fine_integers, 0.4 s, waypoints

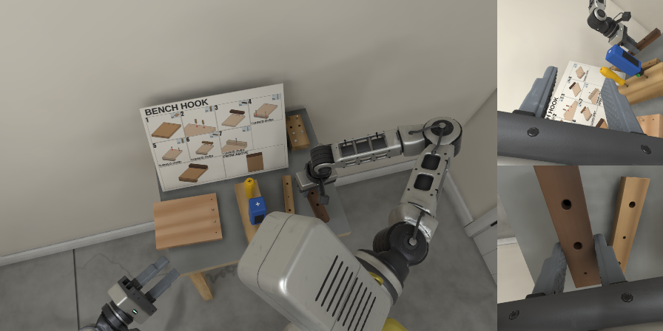R 324 -305 75, 0 2 -100, 43 90 2, 31. L 376 161 328, 0 -100 0, -34 0 -94, 51. Base. Camera 104 177 1253, 32 -31 -90, -70 -71 0
32428,-30534,7470,-6873,-30619,-371,3119,37577,16145,32815,3573,-20331,20288,5100,0,0,0

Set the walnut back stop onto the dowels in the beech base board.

35187,-23648,19622,-6263,-29070,-7066,2118,36873,8690,33456,3610,-20336,20316,5100,18,12,5
